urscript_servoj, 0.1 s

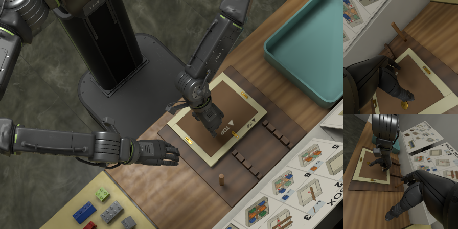R joints 102 62 -118 109 101 -36 -17, 498 -209 218, 0 0 -100, 57 82 0, 81, tips 13 -10 103, 18 89 104, 3 90 105, -11 90 102, -24 88 86. L joints 82 8 -117 87 57 -61 95, 488 -34 72, -26 0 -97, -97 0 26, 48, tips 13 2 105, 13 -81 105, 5 -36 62, -8 -34 55, -18 -33 50. Torso joints 765. Base. Camera 860 -317 1457, -31 16 -94, 68 73 -10
servoj([1.7850, 1.0890, -2.0637, 1.8984, 1.7594, -0.6207, -0.3035]) # right
rq_move(0) # right
set_thumb([0.013, -0.010, 0.103]) # right
set_index([0.018, 0.089, 0.104]) # right
set_middle([0.003, 0.090, 0.105]) # right
set_ring([-0.011, 0.090, 0.102]) # right
set_little([-0.024, 0.088, 0.086]) # right
servoj([1.4322, 0.1416, -2.0410, 1.5101, 1.0022, -1.0667, 1.6535]) # left
rq_move(103) # left
set_thumb([0.013, 0.002, 0.105]) # left
set_index([0.013, -0.081, 0.105]) # left
set_middle([0.005, -0.036, 0.062]) # left
set_ring([-0.008, -0.034, 0.055]) # left
set_little([-0.018, -0.033, 0.050]) # left
set_torso([0.765])
set_base([0.000, 0.000, 0.0000])

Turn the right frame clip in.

servoj([1.7862, 1.0887, -2.0635, 1.8990, 1.7592, -0.6216, -0.3022]) # right
servoj([1.4056, 0.0088, -2.0297, 1.4965, 0.9917, -1.1390, 1.7556]) # left
set_index([0.012, -0.081, 0.105]) # left
set_little([-0.018, -0.033, 0.049]) # left
set_base([0.000, 0.000, 0.0001])
